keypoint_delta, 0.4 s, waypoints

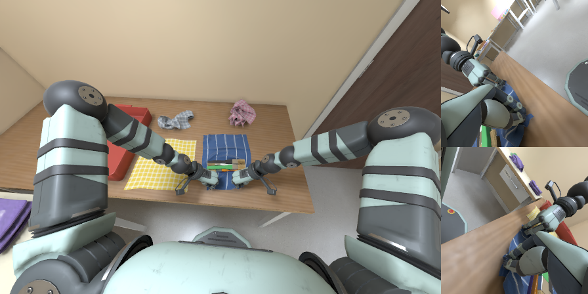R 79 625 228, -1 100 0, -100 -1 -3, 0, tips 11 32 105, 16 42 105, 4 40 106, -9 35 48. L -42 625 227, 0 100 0, -100 0 4, 0, tips 11 -32 105, 21 -38 104, 5 -41 106, -8 -34 49. Base. Head 5 55. Camera 640, 0 82 57, 100 0 0

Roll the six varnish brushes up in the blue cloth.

R501488501499499500499499500t504523490i500489495m500489494r500501499 L500488502500499499500499499t504476490i496508496m499511493r500499499 B500500500
